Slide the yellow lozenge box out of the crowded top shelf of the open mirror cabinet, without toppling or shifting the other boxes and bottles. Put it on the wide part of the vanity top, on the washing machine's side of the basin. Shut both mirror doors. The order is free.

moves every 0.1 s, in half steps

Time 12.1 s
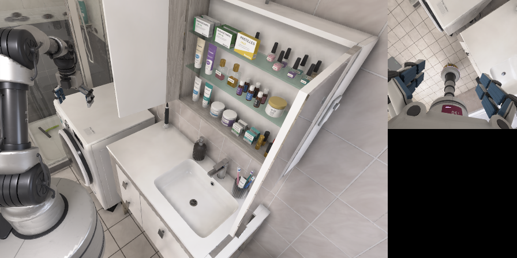C542 R378670465500600500600500494120e386573390

hold
R511492489502502500500
R528480473504506498500
R548468454506510497500
R563458438506512497500
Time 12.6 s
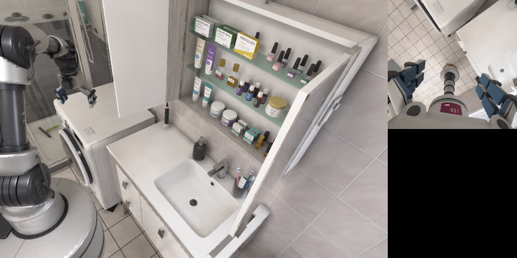C542 R384666459501600503599499489120e388569384

R572452429508514495500
R576450429508516495497
R580448433509516493500
R587448436509514493496
R591448444509514493500
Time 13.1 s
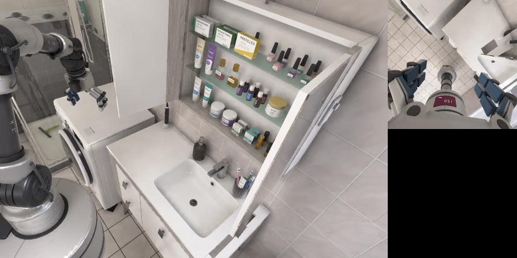C542 R405653442506599511597497476116e394559361

R596448451511514493500
R597448461511514491500
R601448467511512491497
R602448473511512489500
R607448478513512489500
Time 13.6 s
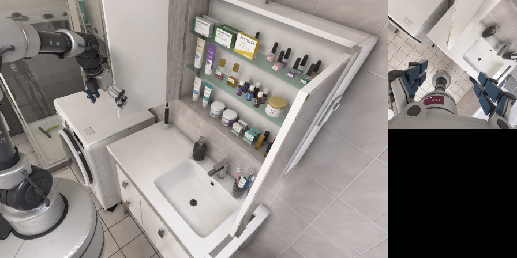C542 R429640433514597521594494465113e395556346

R607448484515512489500
R609446488517512486497
R610444494517514486500
R608444498519514486500
R609444502521514484500
